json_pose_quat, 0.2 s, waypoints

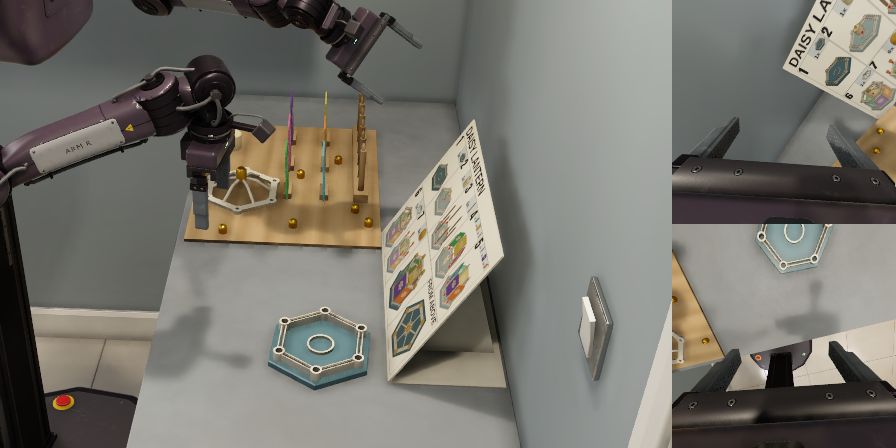R 371 -61 245, 0 0 -100, 0 -100 0, 110. L 611 300 336, 76 23 -61, -46 -47 -75, 110. Base. Camera 768 -1345 1123, -12 82 -57, 98 18 4
{"right": {"position": [0.371, -0.061, 0.245], "rotation": [0.001, 1.000, 0.000, -0.001], "gripper": 0.110}, "left": {"position": [0.611, 0.300, 0.336], "rotation": [0.309, -0.798, 0.410, -0.315], "gripper": 0.110}, "base": [0.000, 0.000, 0.000]}

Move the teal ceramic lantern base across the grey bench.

{"right": {"position": [0.370, -0.062, 0.245], "rotation": [0.000, 1.000, 0.000, -0.001]}, "left": {"position": [0.610, 0.248, 0.289], "rotation": [0.225, -0.754, 0.467, -0.405]}, "base": [0.000, 0.000, -0.001]}
